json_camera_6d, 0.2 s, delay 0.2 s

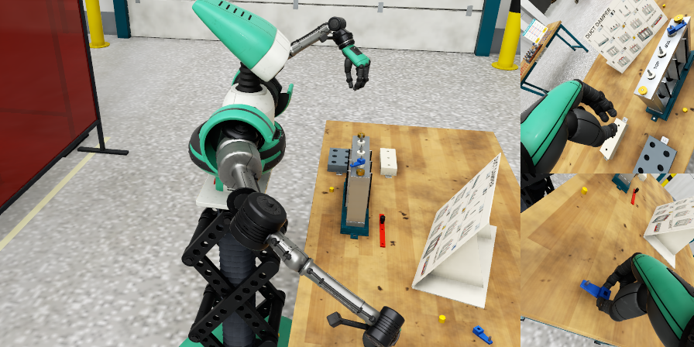R 254 419 1251, -2 87 50, 26 -48 84, 5, tips 15 34 124, 15 62 125, 7 45 63, -10 43 56, -22 42 51. L 332 -312 1915, -1 88 48, -72 -34 61, 8, tips 15 -36 124, 24 -58 125, 6 -58 126, -10 -40 66, -22 -39 59. Base. Camera 1012, 0 -87 -49
{"right": {"position": [0.254, 0.419, 1.251], "rotation": [-0.965, -0.149, 0.214, 0.260, -0.477, 0.840], "gripper": 0.005, "thumb": [0.015, 0.034, 0.124], "index": [0.015, 0.062, 0.125], "middle": [0.007, 0.045, 0.063], "ring": [-0.010, 0.043, 0.056], "little": [-0.022, 0.042, 0.051]}, "left": {"position": [0.332, -0.312, 1.915], "rotation": [-0.695, 0.341, -0.633, -0.719, -0.342, 0.605], "gripper": 0.008, "thumb": [0.015, -0.036, 0.124], "index": [0.024, -0.058, 0.125], "middle": [0.006, -0.058, 0.126], "ring": [-0.010, -0.040, 0.066], "little": [-0.022, -0.039, 0.059]}, "base": [0.000, 0.000, 0.000]}

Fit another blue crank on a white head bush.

{"right": {"position": [0.261, 0.334, 1.267], "rotation": [-0.984, -0.107, 0.145, 0.179, -0.488, 0.854], "gripper": 0.000, "thumb": [0.016, 0.043, 0.122], "index": [0.017, 0.054, 0.123], "middle": [0.007, 0.045, 0.063], "ring": [-0.011, 0.043, 0.055], "little": [-0.022, 0.042, 0.051]}, "left": {"position": [0.332, -0.312, 1.915], "rotation": [-0.695, 0.341, -0.633, -0.719, -0.341, 0.605], "gripper": 0.008, "thumb": [0.015, -0.036, 0.124], "index": [0.024, -0.058, 0.126], "middle": [0.006, -0.059, 0.125], "ring": [-0.010, -0.040, 0.066], "little": [-0.021, -0.039, 0.060]}, "base": [0.000, 0.000, 0.000]}
